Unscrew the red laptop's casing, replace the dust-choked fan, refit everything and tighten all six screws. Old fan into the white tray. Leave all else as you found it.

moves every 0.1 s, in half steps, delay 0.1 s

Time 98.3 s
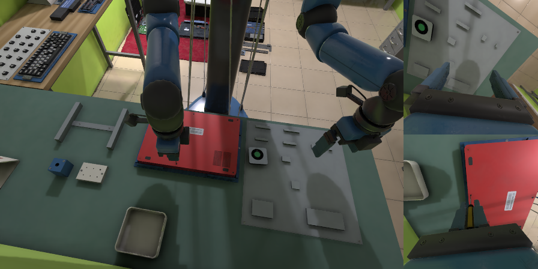C559 R486634312500600500513500599018e477576392 L594626313500600500599500515094e583582391

R500500500500608500500
R500500500500610500500
R500500500500610500500
R500500500500610500500
R500498500501608498500
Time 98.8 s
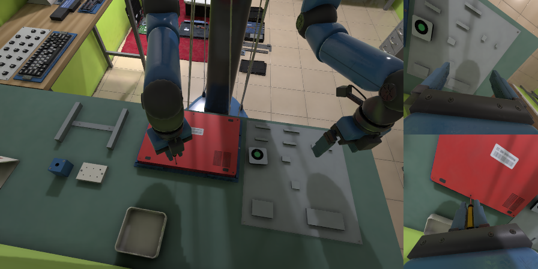C559 R486634312500600499596500528018e477576392 L594626313500600500599500515094e583582391

R500498500501608498500
R500498500500610500500
R499500502500610500500
R499500502500608500500
R500500500500608500500
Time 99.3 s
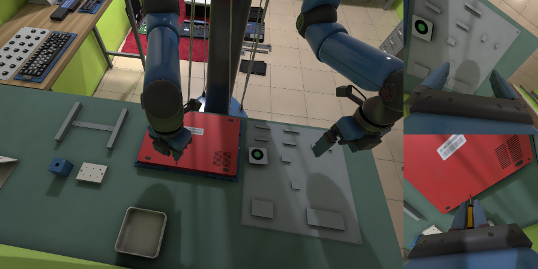C559 R486634312500600500573500431018e477576392 L594626313500600500599500515094e583582391

R500498500500610500500
R500498500500610500500
R499500502500608500500
R499500502500608500500
R500500500500610500500
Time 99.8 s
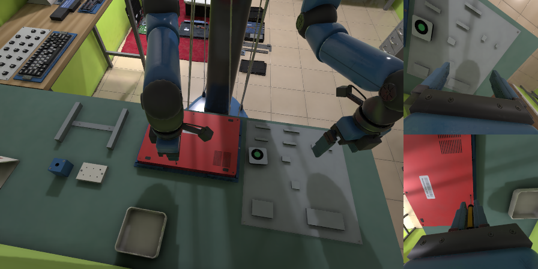C559 R486634312500600500488500401018e477576392 L594626313500600500599500515094e583582391

R500500500500610500500
R500500500500608500500
R500500500500602500500
R500504500500564500500
R500506500500514500500
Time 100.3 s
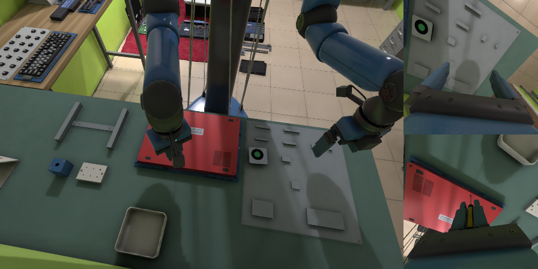C559 R486635312500600500407500464018e477576392 L594626313500600500599500515094e583582391

R502504501500456500500
R499502502500412500500
R499502502500394500500
R500502500500390500500
R500502500500390500500
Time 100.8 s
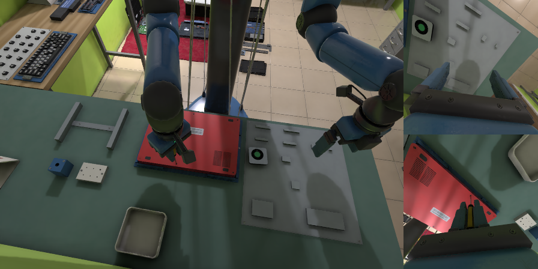C559 R486635312500600500436500423018e477576392 L595626313500600500599500515094e583582391

R500502500500390500500
R500502500500390500500
R500502500500390500500
R500502500500390500500
R500502500500388500500
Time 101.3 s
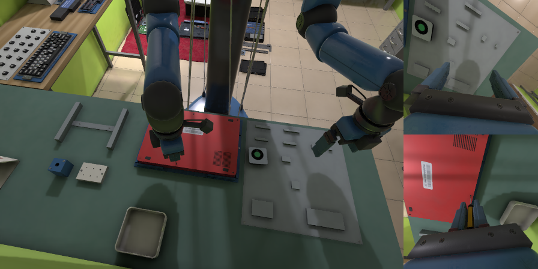C559 R486635312500600500534500406018e477576392 L595626313500600500599500515094e583582391

R500502500500390500500
R500502500500390500500
R500502500500390500500
R500502500500390500500
R500502500500390500500
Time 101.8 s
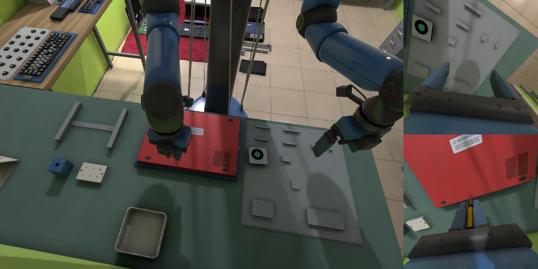C559 R486635312500600500599500483018e477576392 L594626313500600500599500515094e583582391

R500502500500390500500
R500502500500390500500
R499502502500390500500
R499502502498390499500
R499502502498390499500
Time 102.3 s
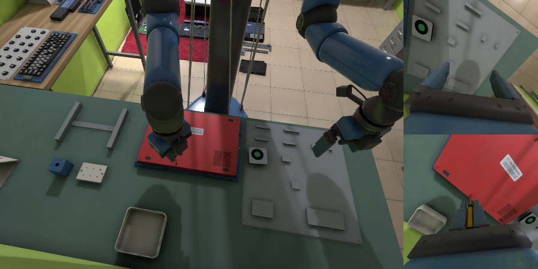C559 R486635312500600500556500583018e477576392 L595626313500600500599500515094e583582391

R500502500499390502500
R500502500499390502500
R500502500500390500500
R500502500500392500500
R500502500500392500500
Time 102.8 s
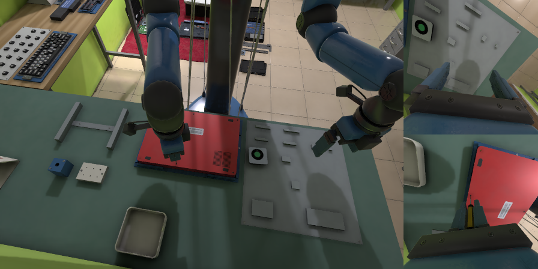C559 R486635312500600500456500590018e477576392 L595626313500600500599500515094e583582391

R500502500500390500500
R500502500498390499500
R500502500498398499500
R500502500500438500500
R500502500500478500500
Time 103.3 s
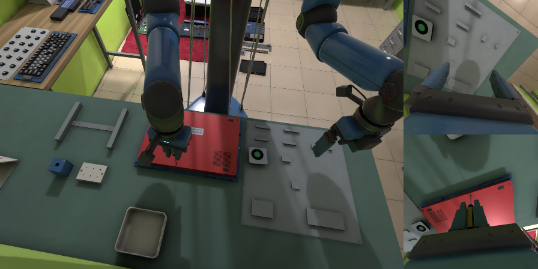C559 R486635312500600500401500515018e477576392 L594626313500600500599500515094e583582391

hold
hold
R500498500
R500494500500510500500
R500492500500548500500
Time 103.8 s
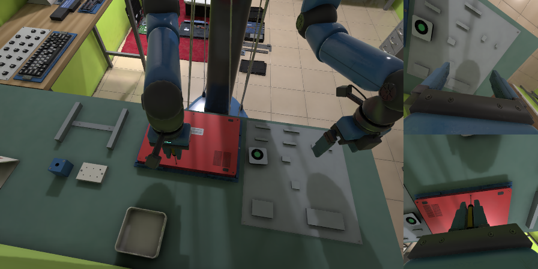C559 R486635312500600500401500511018e477576392 L594626313500600500599500515094e583582391

R500496500500588500500
R500500500500606500500
R500500500500608500500
R500498500500608500500
R500498500500608500500
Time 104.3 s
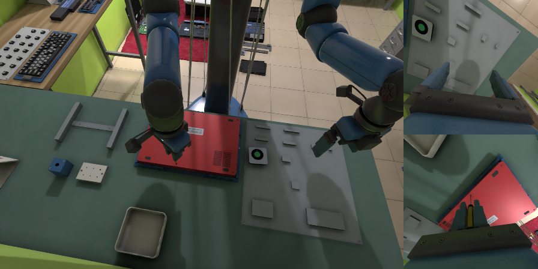C559 R486634312500600500444500583018e477576392 L594626313500600500599500515094e583582391

R500500500500610500500
R500500500500610500500
R500500500500608500500
R500498500500608500500
R500498500500610500500
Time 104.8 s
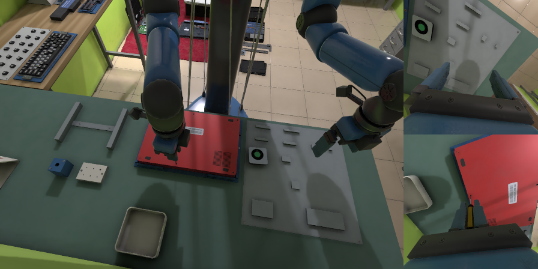C559 R486634312500600500543500590018e477576392 L594626313500600500599500515094e583582391

R500498500500610500500
R500500500501608498500
R500500500501608498500
R500500500500610500500
R500500500500610500500
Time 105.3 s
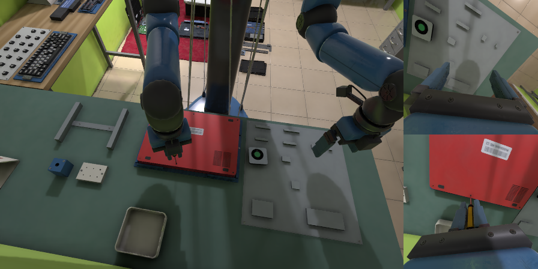C559 R486634312500600500600500508018e477576392 L594626313500600500599500515094e583582391

R499500502500610500500
R499498502500608500500
R500498500500608500500
R500500500500608500500
R500500500500610500500
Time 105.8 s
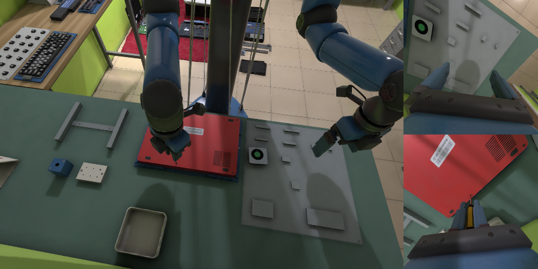C559 R486634312500600500557500418018e477576392 L594626313500600500599500515094e583582391

R500498500500610500500
R500498500500610500500
R499500502500608500500
R499500502500608500500
R500500500500610500500
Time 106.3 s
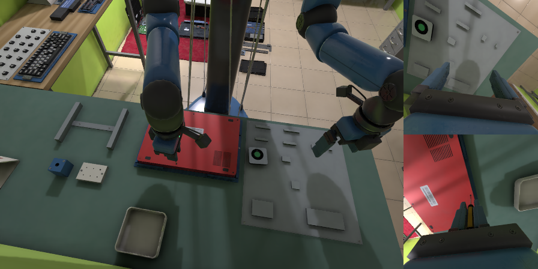C559 R486634312500600500458500409018e477576392 L594626313500600500599500515094e583582391

R500500500500610500500
R502500501500602500500
R502504501500562500500
R500506500500514500500
R499504502500456500500
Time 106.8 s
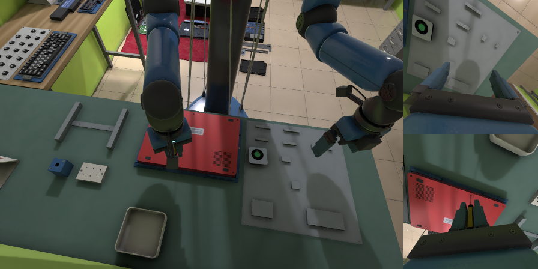C559 R486635312500600500406500466018e477576392 L594626313500600500599500515094e583582391

R499502502499412502500
R500502500499394502500
R498502499500390500500
R498502499500390500500
R498502499500390500500
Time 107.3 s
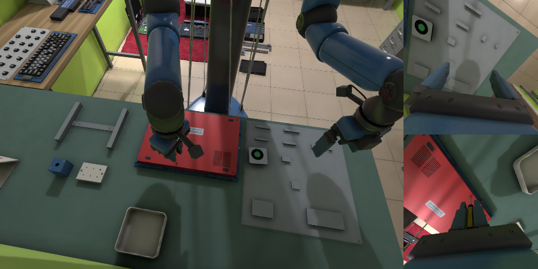C559 R486635312500600500463500407018e477576392 L595626313500600500599500515094e583582391

R500502500500388500500
R500502500500388500500
R500502500500390500500
R500502500500390500500
R500502500500390500500
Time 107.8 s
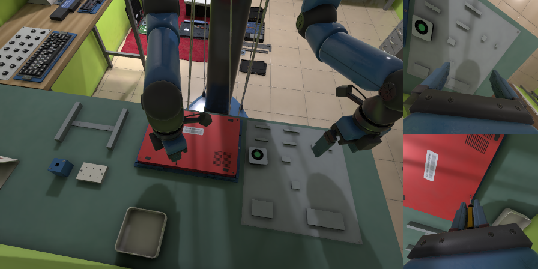C559 R486635312500600500562500421018e477576392 L594626313500600500599500515094e583582391

R500502500500390500500
R500502500500390500500
R500502500500390500500
R500502500500388500500
R499502502498390499500
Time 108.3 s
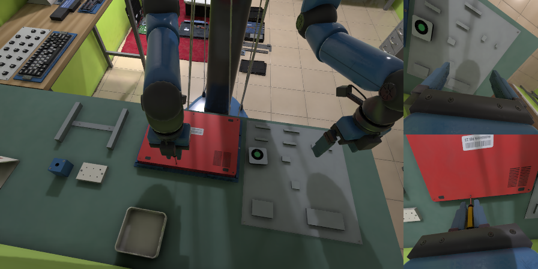C559 R486635312500600500599500514018e477576391 L594626313500600500599500515094e583582391

R499502502498390499500
R500502500499390502500
R500502500499390502500
R500502500500390500500
R500502500500392500500
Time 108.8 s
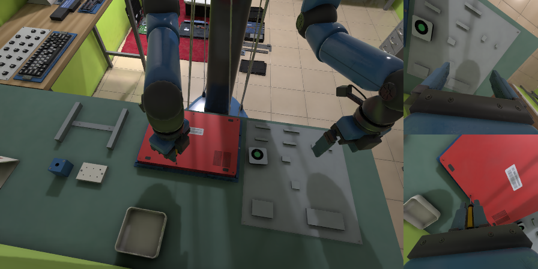C559 R486635312500600500537500593018e477576392 L595626313500600500599500515094e583582391

R500502500500390500500
R500502500500390500500
R500502500498392499500
R500502500498392499500
R499502502499390502500
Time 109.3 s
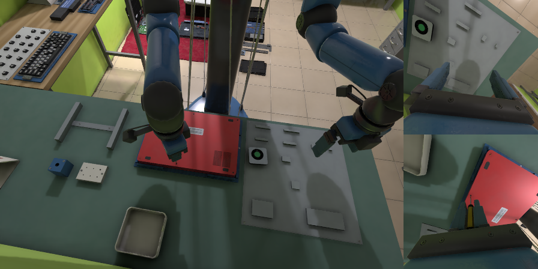C559 R486635312500600500439500579018e477576392 L594626313500600500599500515094e583582391

R497502501499390502500
R498502499500398500500
R498502499500438500500
hold
R500502500500498500500
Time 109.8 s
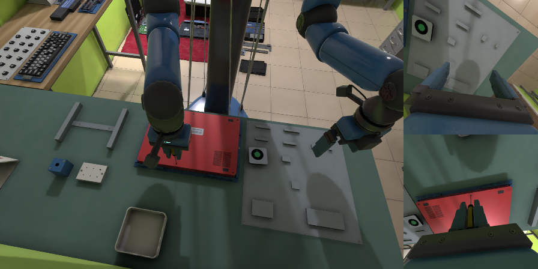C559 R486635312500600500401500511018e477576392 L595626313500600500599500515094e583582391

R500502500500500500500
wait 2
R500498500
R500494500500508500500
R500492500500548500500
R500496500500588500500
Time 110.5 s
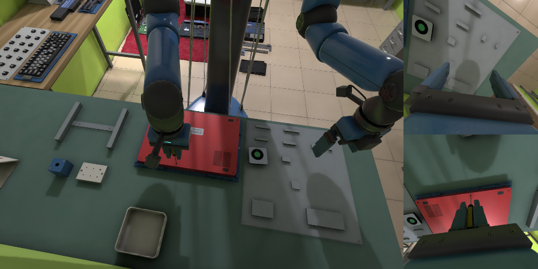C559 R486634312500600500402500517018e477576392 L594626313500600500599500515094e583582391

R500500500500606500500
R500500500500610500500
R500498500500608500500
R500498500500608500500
R500500500500610500500
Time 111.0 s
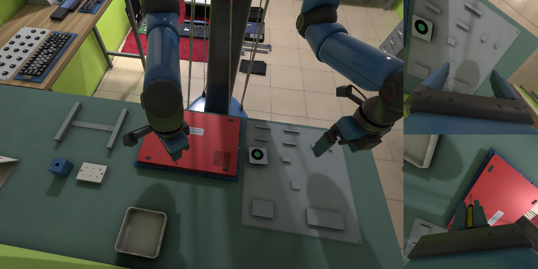C559 R486634312500600500462500592018e477576392 L594626313500600500599500515094e583582391

R500500500500610500500
R500500500500608500500
R500498500500608500500
R500498500500610500500
R500500500500610500500
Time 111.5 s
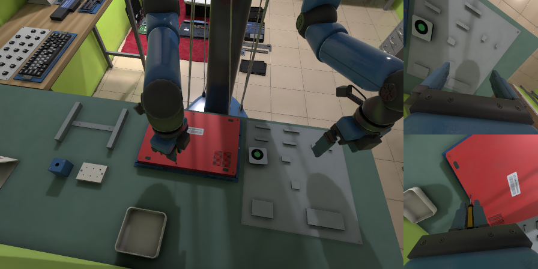C559 R486634312500600499561500579018e477576392 L594626313500600500599500515094e583582391

R500500500501608498500
R500498500501608498500
R499498502500610500500
R499500502500610500500
R500500500500610500500
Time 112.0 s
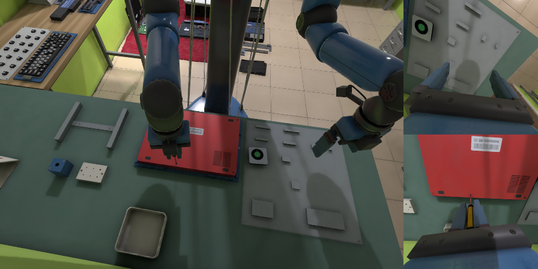C559 R486634312500600500600500498018e477576392 L594626313500600500599500515094e583582391

R500500500500610500500
R500498500500608500500
R499500502500608500500
R500500500500610500500
R500500500500610500500
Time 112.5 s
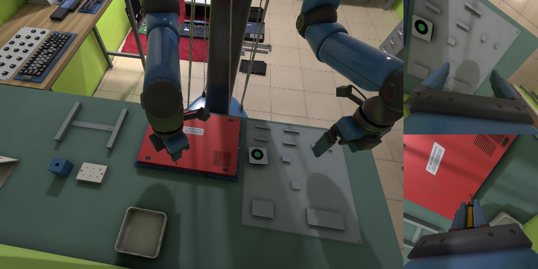C559 R486634312500600500549500413018e477576392 L594626313500600500599500515094e583582391

R500498500500608500500
R499498502500608500500
R499498502500610500500
R499500502500610500500
R500502500500608500500
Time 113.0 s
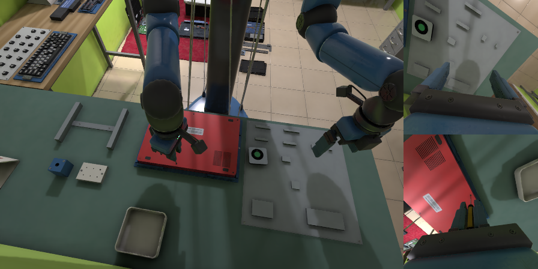C559 R486634312500600500440500420018e477576392 L594626313500600500599500515094e583582391

R502502501500602500500
R502504501500564500500
R500506500500514500500
R500504500500456500500
R500502500498412499500
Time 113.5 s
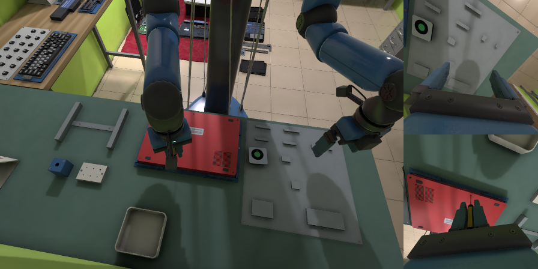C559 R486635312500600500406500466018e477576392 L594626313500600500599500515094e583582391

R500502500498392499500
R498502499500390500500
R500502500500390500500
R500502500500390500500
R500502500500390500500
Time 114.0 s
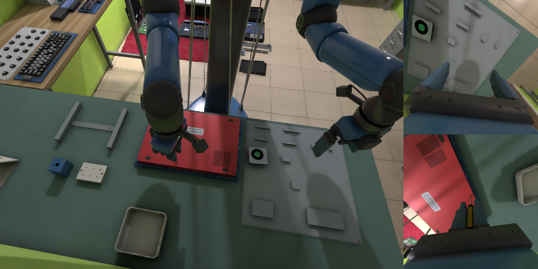C559 R486635312500600500483500401018e477576392 L594626313500600500599500515094e583582391

R500502500500388500500
R500502500500388500500
R500502500500390500500
R500502500500390500500
R500502500500388500500
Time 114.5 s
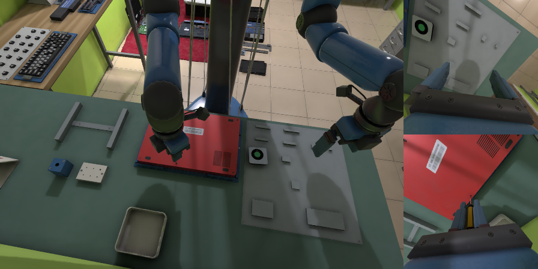C559 R486635312500600500569500428018e477576392 L594626313500600500599500515094e583582391

R500502500500390500500
R500502500500390500500
R500502500500390500500
R500502500500388500500
R500502500500388500500
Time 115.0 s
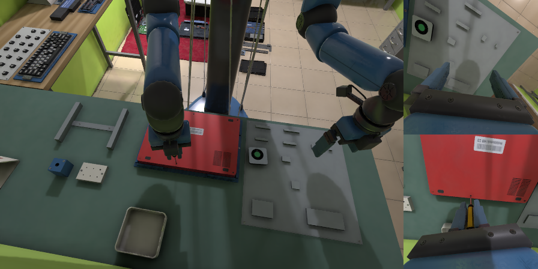C559 R486635312500600500594500534018e477576392 L595626313500600500599500515094e583582391

R500502500500390500500
R500502500500390500500
R500502500500390500500
R500502500498390499500
R499502502498388499500
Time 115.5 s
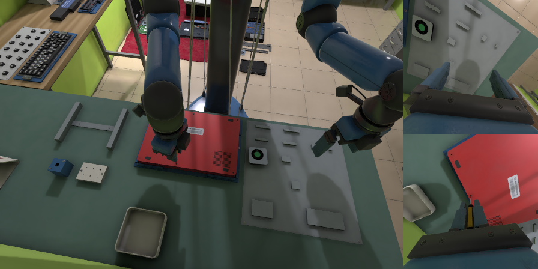C559 R486635312500600500518500598018e477576392 L595626313500600500599500515094e583582391

R499502502500390500500
R499502502500390500500
R499502502500390500500
R499502502499390502500
R500502500499390502500
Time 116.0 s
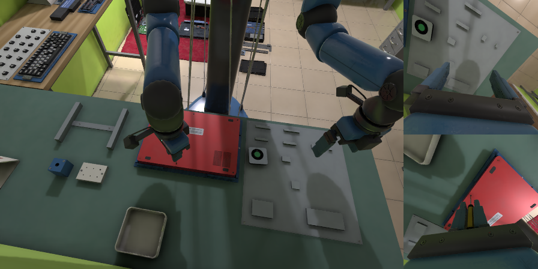C559 R486635312500600499424501565018e477576392 L595626313500600500599500515094e583582391

R498502499500398500500
R498502499500436500500
R498502499500476500500
hold
hold
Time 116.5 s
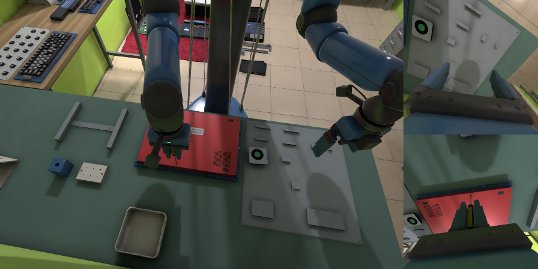C559 R486635312501600500401501510018e477576392 L595626313500600500599500515094e583582391

R500498500
R500494500499508502500
R500494500500548500500
R500496500500588500500
R500498500500604500500
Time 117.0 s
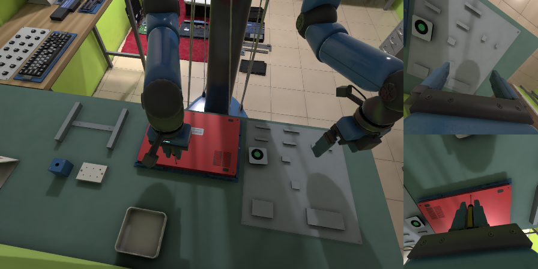C559 R486634312500600500406500535018e477576392 L594626313500600500599500515094e583582390

R500498500500608500500
R500500500500610500500
R500500500500610500500
R500500500500610500500
R500498500500608500500
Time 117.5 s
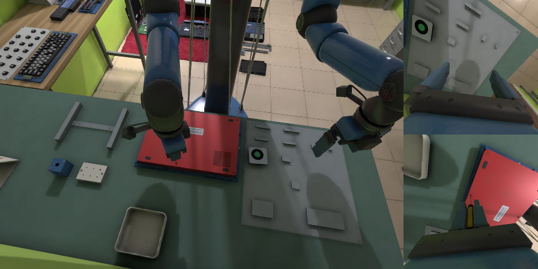C559 R486634312500600499472500596018e477576392 L594626313500600500599500515094e583582391

R500498500500608500500
R500500500500610500500
R499500502501610498500
R500498500501608498500
R500500500500608500500
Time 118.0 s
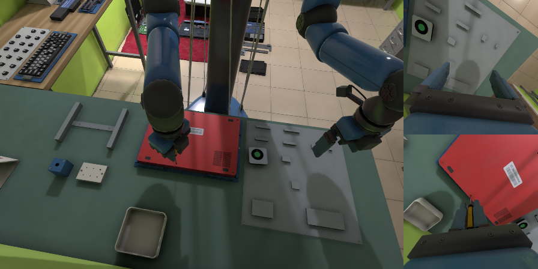C559 R486634312500600500576500565018e477576392 L594626313500600500599500515094e583582391

R500500500500610500500
R499500502500610500500
R499498502500610500500
R500498500500608500500
R500500500500608500500
